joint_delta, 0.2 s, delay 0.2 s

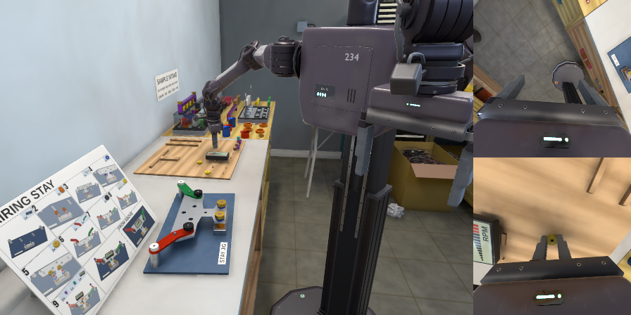R joints 90 120 -133 59 -51 21 66, -20 -739 898, 0 0 -100, -49 -87 0, 20. L joints -25 138 34 104 -76 40 134, 460 302 1248, 0 0 -100, 0 -100 0, 110. Torso joints 851. Base. Camera 880 429 1441, -62 -69 -39, -74 67 -2

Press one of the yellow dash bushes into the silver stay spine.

R409572659689441418542481 L499501500499500500500500 B500500500
